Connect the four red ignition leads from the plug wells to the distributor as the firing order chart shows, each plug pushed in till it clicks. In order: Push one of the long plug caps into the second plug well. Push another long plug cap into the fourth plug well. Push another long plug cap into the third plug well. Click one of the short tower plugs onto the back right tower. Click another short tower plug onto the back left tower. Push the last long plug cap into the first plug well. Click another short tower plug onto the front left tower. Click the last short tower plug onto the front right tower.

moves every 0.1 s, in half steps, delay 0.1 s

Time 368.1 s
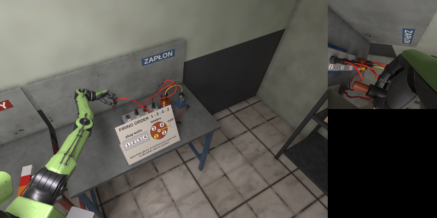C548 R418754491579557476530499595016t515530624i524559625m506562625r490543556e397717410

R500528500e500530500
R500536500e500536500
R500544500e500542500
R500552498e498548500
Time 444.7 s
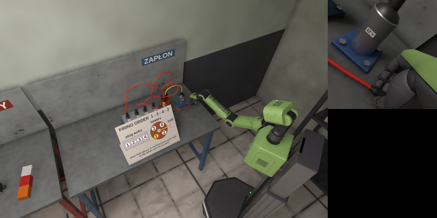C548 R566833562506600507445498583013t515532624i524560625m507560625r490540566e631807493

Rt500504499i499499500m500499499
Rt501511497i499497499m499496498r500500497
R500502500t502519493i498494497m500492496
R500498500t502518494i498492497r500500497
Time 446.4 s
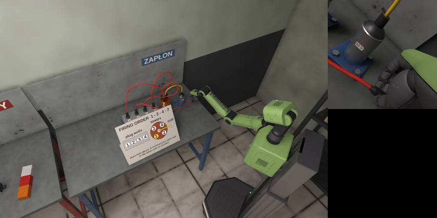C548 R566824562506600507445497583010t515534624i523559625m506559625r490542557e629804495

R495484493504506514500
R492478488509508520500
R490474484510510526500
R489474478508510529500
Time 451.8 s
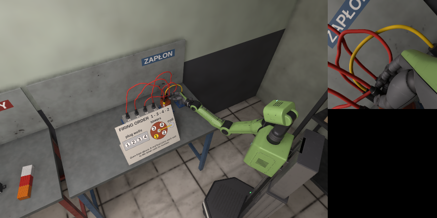C548 R515797546401511501501500600009t515534624i523559625m506559625r490543556e619812478

R499514502
hold
hold
Rt502522492i498489496m499489495
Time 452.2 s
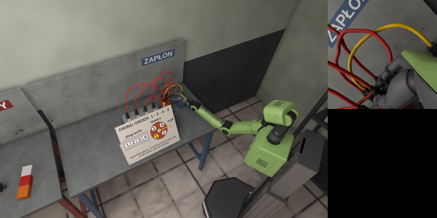C548 R515798546401511501501500600009t515534624i523559625m506559625r490543556e619812478

R496512502t504533485i497484493m499484492
R496514502t504537481i497481492m499482490
R496516502t504537481
R498514503
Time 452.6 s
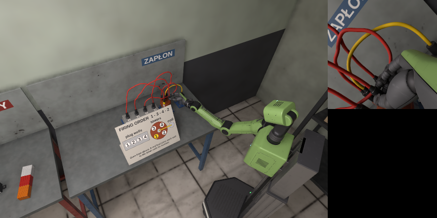C548 R514799546401511501501500600008t516535624i524558625m506558625r490543556e619812478

R496514502m500482491
R496516502
hold
Rt503538480i495480491m499481490
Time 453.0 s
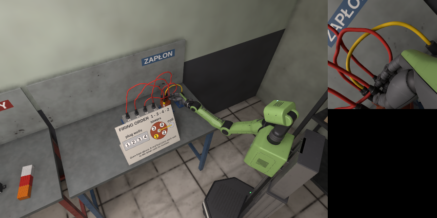C548 R514799546401511501501500600008t517535624i525558625m506558625r490543556e619812478

hold
R496514502
Ri495481492
R497508500t502530486i496486494m498486493r500499502
R500504500500500500500t499514495i498494498m499495498r500498506
R500504500t498495500i499506500m500507500r500499507
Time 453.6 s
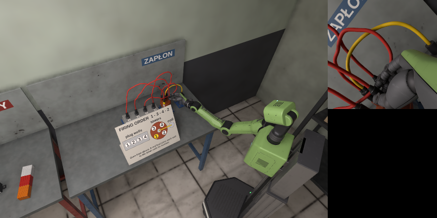C548 R515799546401511501501500600008t517535624i525558625m506558625r490542557e619812478

Rt498492500i499508500m500509500r500500507
Rt498491500i500509500m500509500r500499505
Ri499508500m500508500
Rt499498500m500505500
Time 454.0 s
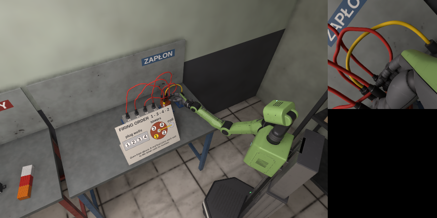C548 R514800545401511500500500600023t515527624i524564625m506566625r490541565e619812478

R500498500t500501500i500505501m500503501
R499494502i500504501
R499490502m500500501
R497484500
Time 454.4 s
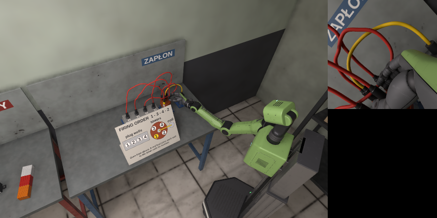C548 R515799545401511501501500600026t515527624i523567625m506570626r490540566e619812478

R497482500i501503501m500498500
R496482499i501502501m500497500
R497486498
R498492499i500499500m500498499
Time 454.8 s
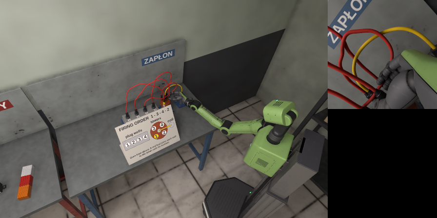C548 R514796546401511501501500600026t515527624i524569626m506568626r490540566e619811478

Rm500498499
Ri500499500
Rm500499500
hold
Ri501499500
hold
R497500498
Ri499500500m500501501
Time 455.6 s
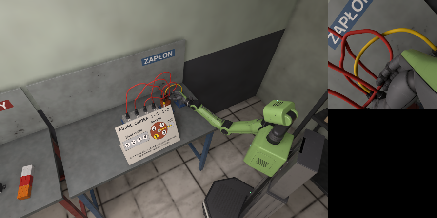C548 R514795546401511501501500600023t515527624i524567626m506565625r490540566e618811478

Ri499500500
Rm500502501
hold
R500502500
R500504500500500497500
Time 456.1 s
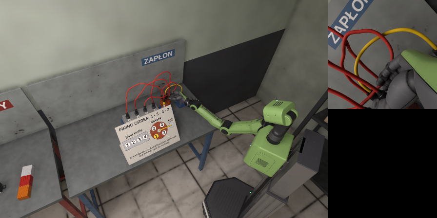C548 R514795545401511500500500600024t515527624i524567626m506566626r490540566e618811478

R500508500t500504500i500494500m500496500
Rm500495500
Rt500504500i500493499m500494499
Rt500504500i499493499m500495499
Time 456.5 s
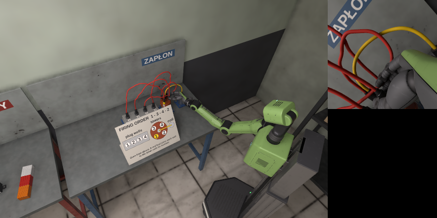C548 R514796545401512500500500600016t515531624i524562626m506561625r490540566e618811478

Rt500504500i499493500m500495500
Rt500499500m501500500
Ri500495500m500501500
Rt500504499i500497499m500497499
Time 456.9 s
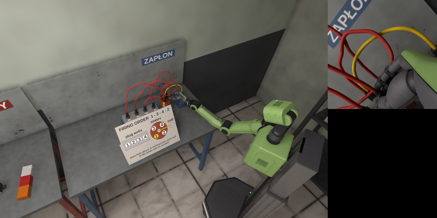C548 R514796545401512501501500600012t515531625i524557626m506560626r490540566e618811478

Rt501512497i499494498m499493498r500500499
Rt501516496i498493497m500492497r500500497
hold
Rm500493497r500500497
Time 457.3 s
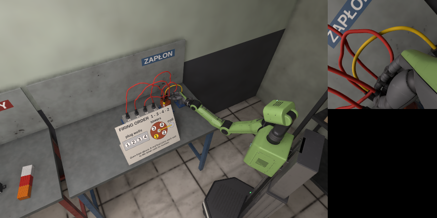C548 R514796545401512500500500600009t515532624i524555626m506558626r490540564e618811478

Rt501515496m499492497r500500497
Rt501515495i499492497
Rt501516495r500500497
Rr500501497
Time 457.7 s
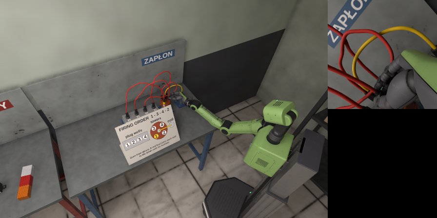C548 R514796545401512500500500600009t515533624i524555626m506558626r490540561e618811478

Rt502516495m500491496
Rt502520493i497490496m500489495r500501498
R499502502t504530487i496485493m499485492r500501498
R499504504t504535484i496483492m498483491
R500506503t504535483i496482492m498482491r500501499
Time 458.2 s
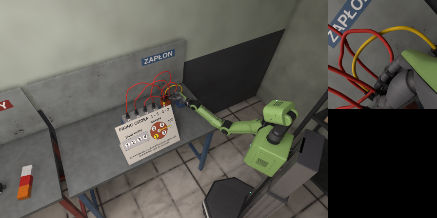C548 R514796545401512500500500600008t515533624i524555626m507558625r490542557e618811478

R502508501t505537481i495481491m500481490
R502510501t505538480
R499512502
R497512500t504539480
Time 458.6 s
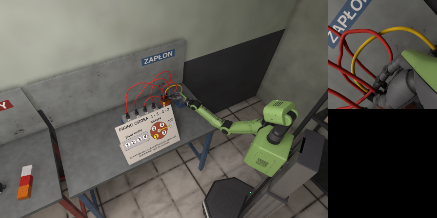C548 R514796546401511501501500600007t517534624i528554625m502557625r490543556e619811478

R496512499
R498514499
R500516500
R499518502m503481490
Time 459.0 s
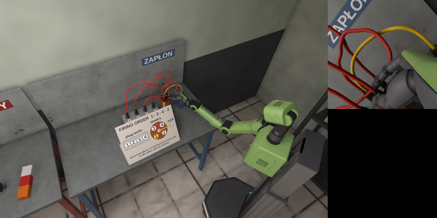C548 R515797546401511501501499600007t517533624i529554625m502556625r490543556e619811478

R495520503
R496520502
R496520499
R497522500
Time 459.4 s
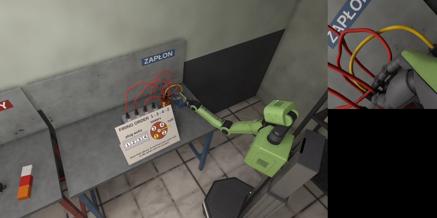C548 R515797546401511501501499600007t519533624i529554625m505556625r490543556e619811478

R499524502
R498524503
R495526503
R494528501
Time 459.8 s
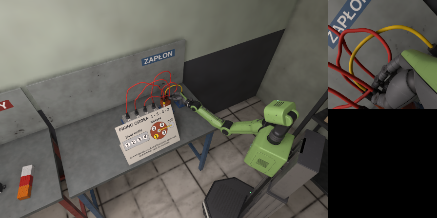C548 R515797546401510501501499600007t519533624i529554625m506556625r490543556e619812478

R496528499
R497530500
R498532503497500495500
R495534503
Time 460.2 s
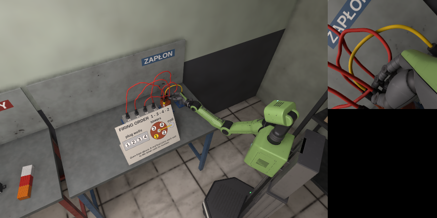C548 R515798546400510501501499600007t520534624i530555625m506557625r490543556e619812478

R493530502
R496530499
R497532500
R497534500
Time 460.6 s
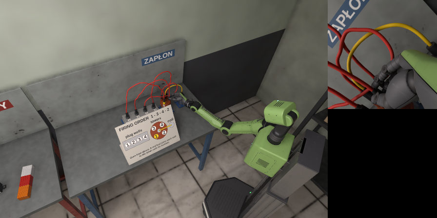C548 R515799546401510501501499600007t520534624i530555625m506557625r490543556e619812478

R498536503
R496538502
R494540501
R494542501
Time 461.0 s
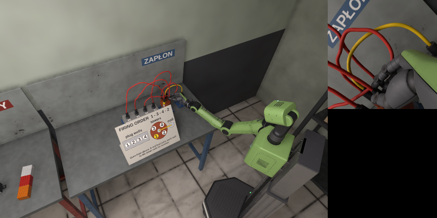C548 R515799546400510501501498600007t520534624i530555626m506557625r490543556e619812478

R497542500
hold
R497542500
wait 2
R497532500497500495500t500536483i490483493m499482491
R498522499497500498500t497521492i492490496m500492495r500499504
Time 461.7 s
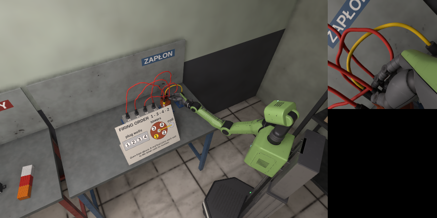C548 R515799546400509501501498600007t521534624i530555626m506557625r490543556e619812478

R498514499498500499500t495502499i495503499m500503499r500497507
R498508499t495499500i497503499m500502500r500498507
R498504499t494492500i497511499m500509500r500499506
R497500500t495491500i498510499m500508500r500500504
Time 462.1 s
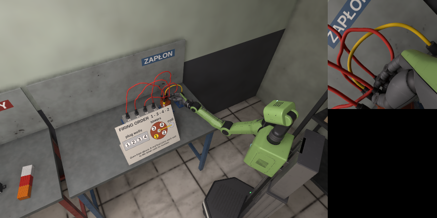C548 R515799545400509501500498600012t517534624i525560625m506561625r490540563e619813477

R499496502500500500500t497492500i498510500m500508500
R499492502t500498500i498507500m500505500
hold
hold
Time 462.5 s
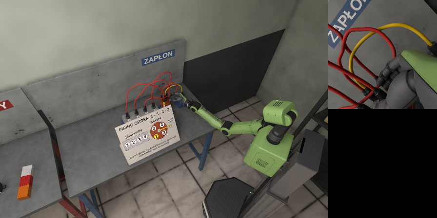C548 R514798545400509500500498600027t514526624i523568624m506569625r490540566e619812478

Rt501501500i499503501m501500500
hold
Rm502499500
Ri499502501m502498500
R502502501i500501501
R507502501i500501502m501497501
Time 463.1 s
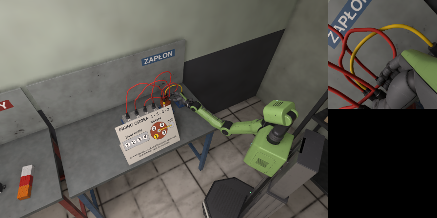C548 R515798545400509501500498600026t515527624i523568625m506569625r490540566e619812478

R514500498
R522500497500502500500m501498500
R532498498
R546494488i499502500m501498499
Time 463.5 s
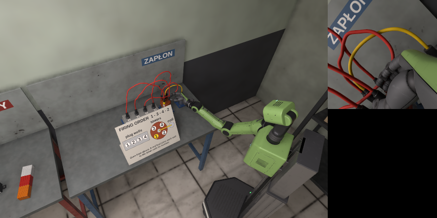C548 R517798545400510501501498600025t515527624i524567626m506567626r490540566e622814477

R558488475
R573480466502502501500
R587474464
R593470467500502503500i500499499m499500500
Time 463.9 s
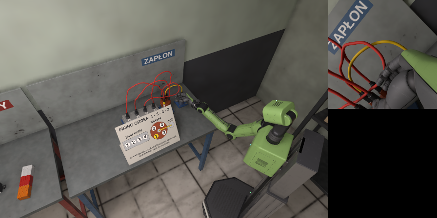C548 R529795540400510502502498600025t515527624i523568626m507566625r490540566e632822475

R590468467500502503500i501498499m499501500
R586466466502502501500
R584464465502502501500
R577466464
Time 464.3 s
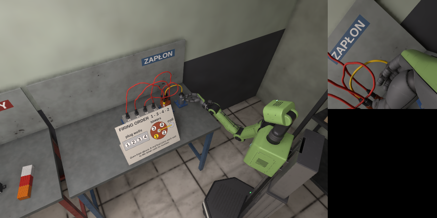C548 R550788533400508505505497600024t515527624i524567625m506566625r490540566e649828475

R566470465502500501500
R551476471
R536482477502498501500
R518490486
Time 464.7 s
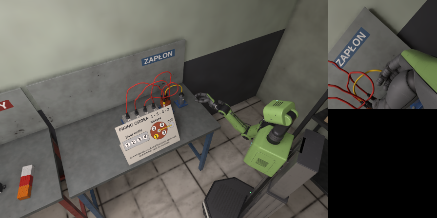C548 R565782526400508506505496600024t515527624i524567625m506566625r490540566e663828478

hold
hold
hold
hold
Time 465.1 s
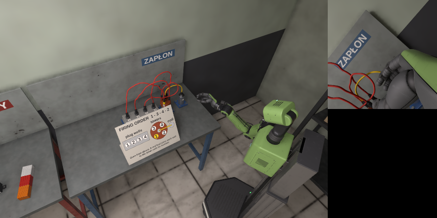C548 R567780524400507505505496600024t515527624i524567625m506566625r490540566e666827479

R500500500500500500500
hold
R500500500
hold
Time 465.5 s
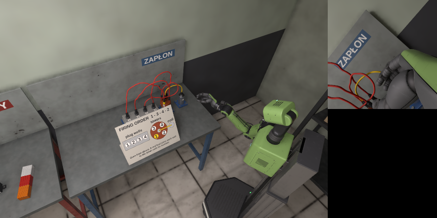C548 R567780524400507505505496600024t515527624i524567625m506566625r490540566e666827479

hold
hold
hold
hold
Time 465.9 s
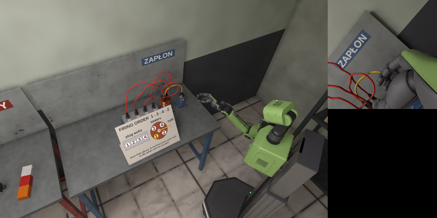C548 R567780524400507505505496600024t515527624i524567625m506566625r490540566e666827479

done
